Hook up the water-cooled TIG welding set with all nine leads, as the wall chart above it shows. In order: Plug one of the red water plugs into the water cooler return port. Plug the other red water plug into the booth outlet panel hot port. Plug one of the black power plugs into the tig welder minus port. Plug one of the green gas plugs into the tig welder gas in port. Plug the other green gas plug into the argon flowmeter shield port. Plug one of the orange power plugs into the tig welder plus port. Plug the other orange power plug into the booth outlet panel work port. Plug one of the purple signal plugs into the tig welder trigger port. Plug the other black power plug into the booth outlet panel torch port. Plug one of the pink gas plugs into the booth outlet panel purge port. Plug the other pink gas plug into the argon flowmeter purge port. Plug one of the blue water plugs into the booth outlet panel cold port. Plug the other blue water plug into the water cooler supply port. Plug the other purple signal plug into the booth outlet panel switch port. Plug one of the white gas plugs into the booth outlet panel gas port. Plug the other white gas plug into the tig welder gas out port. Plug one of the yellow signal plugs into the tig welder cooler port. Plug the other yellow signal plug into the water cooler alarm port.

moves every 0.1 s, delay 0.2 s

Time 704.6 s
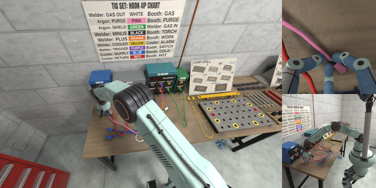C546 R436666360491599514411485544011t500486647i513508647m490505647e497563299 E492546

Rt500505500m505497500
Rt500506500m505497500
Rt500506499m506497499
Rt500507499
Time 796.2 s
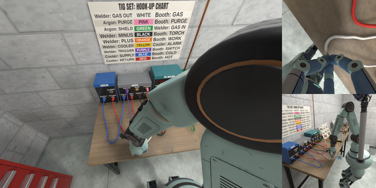C546 R496655289502600501579498561000t500494647i505503647m494504648e530517265 E492546

R461486488
R468489491
R477492494
R485495496
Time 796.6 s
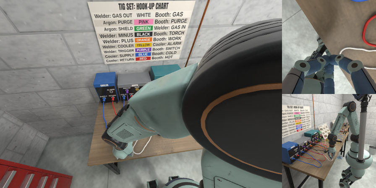C546 R479648283502600500579498561000t500494647i506504647m494504648e526517262 E492546

R491497497500500500500t500504498i494497497m506496496
R495498499t500503498i495497497
Rm506497497
hold
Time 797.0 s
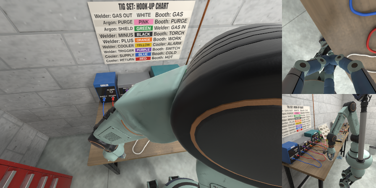C546 R473646282502600500579498561000t500493647i506504647m493504648e524517262 E492546

hold
R506503503500490500500t500502498i496498497m505498497
R511506507500479500500t500495499i503502499m498501498
R516509510500470500500t500488500i510506500m491506499
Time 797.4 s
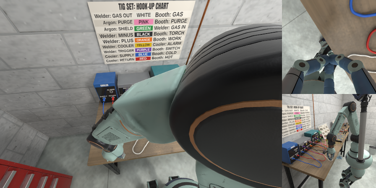C546 R475647283502600500573498569000t500493647i507504647m493504648e524517262 E492546

R520510512500464500500t500486500i512508500m488507499
R521511513500461500500i510506500
R521511514500460500500t500495500
R521511514500460500500t500499500i502501500
